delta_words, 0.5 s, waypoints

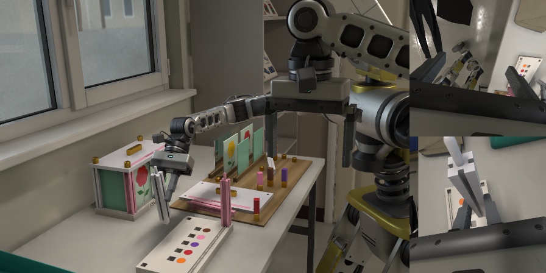R -133 450 1003, -28 74 -61, -92 -2 39, 24. L 157 213 617, 0 100 0, -86 0 51, 110. Base. Camera 626, -1 28 96, 100 4 0

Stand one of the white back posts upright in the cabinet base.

R left 48 down 48 near 77 tipnear 12 cw 1 tipleft 4 close 24 L right 0 B500500500
